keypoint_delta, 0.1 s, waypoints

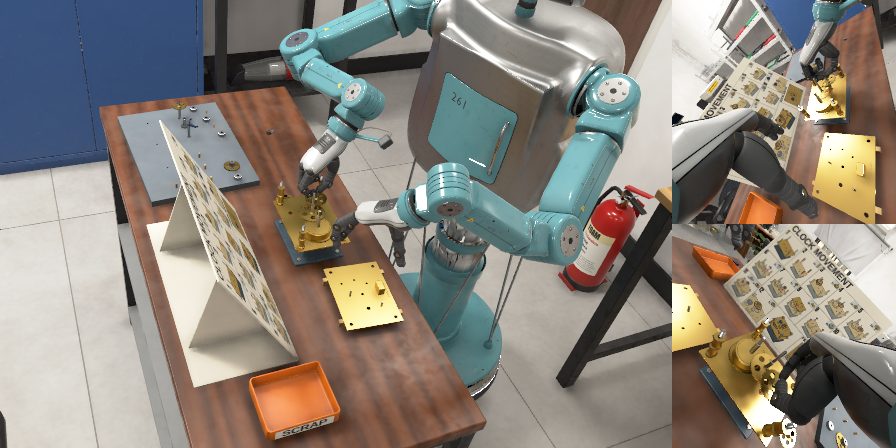R 69 940 1093, -2 100 -5, -79 -5 -61, 0, tips 18 36 106, 19 52 108, 7 45 63. L 167 860 865, 0 100 0, 92 0 -39, 96, tips 15 12 123, 21 -106 124, 4 -106 125. Base. Camera 1892, 8 68 73, 99 -12 0

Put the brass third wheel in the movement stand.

R500506500500500500500500500t501505498i501495498m500500500 L500500500500501501499501499 B500500500
